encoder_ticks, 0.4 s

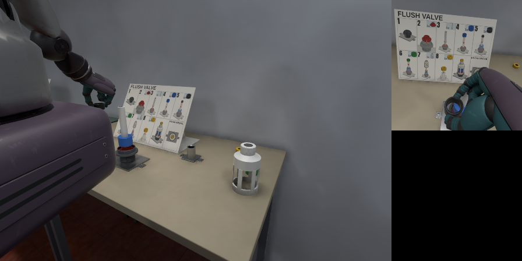R joints -55 33 -21 123 53 -19 25, 485 242 1083, 25 43 -87, 86 -52 -1, 17, tips 15 24 124, 15 67 125, 7 45 63, -10 42 56, -22 42 51. Torso joints 852. Base. Camera -38 -246 1204, 91 26 -32, 28 -96 0
1420,2418,1804,3446,2655,1834,2336,17,15,24,124,15,67,125,7,45,63,-10,42,56,-22,42,51,852,0,0,2048

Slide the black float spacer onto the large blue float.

1879,2363,2118,3427,2041,1877,2506,1,16,36,122,17,55,122,7,45,63,-11,42,56,-22,42,51,852,0,0,2048
